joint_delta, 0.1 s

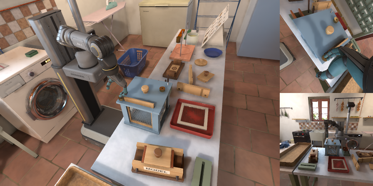R joints 59 58 62 51 -47 87 -27, 483 -282 231, -52 -10 -85, 83 16 -53, 51, tips 12 8 105, 20 71 105, 6 71 106. Torso joints 571. Base. Camera 831 -668 659, -37 64 -67, 90 42 -10

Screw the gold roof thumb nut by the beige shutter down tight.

R461543529420474562077499t500501500i500500500m500500500
